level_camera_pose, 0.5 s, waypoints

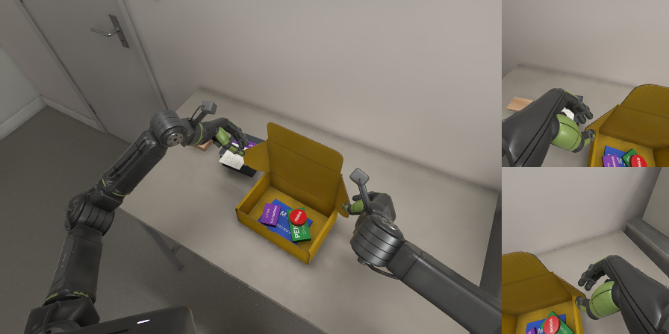R 174 657 368, -38 76 52, 90 17 41, 17, tips 15 31 124, 24 62 125, 6 63 125, -10 40 65, -22 40 56. L -84 657 554, 62 76 -19, -10 -16 -98, 16, tips 15 -31 124, 24 -62 126, 6 -63 125, -10 -40 65, -22 -39 57. Base. Camera 874, -7 80 60, 100 9 0
R543664342462576552590517541017t500500500i500500500m500500500r500500500l500500500 L479664389562576481490484402016t500500500i500500500m500500500r500500500l500500500 B500500500

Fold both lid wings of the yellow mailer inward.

R551665343454580538572509569040t500488500i500512500m500512500r500500501l500500502 L478665396550581469457492410040t500512500i500488500m500488500r500500501l500500502
